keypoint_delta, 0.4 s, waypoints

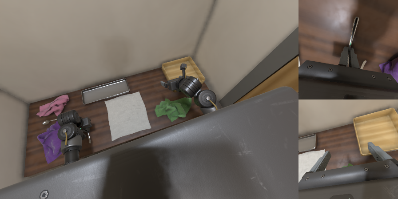R 132 633 454, -24 70 67, 94 0 33, 110. L -385 808 206, 0 100 0, -93 0 -37, 5. Base. Camera 821, 0 89 46, 100 0 0

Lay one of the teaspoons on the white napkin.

R500500500 L503500493504500501496500499
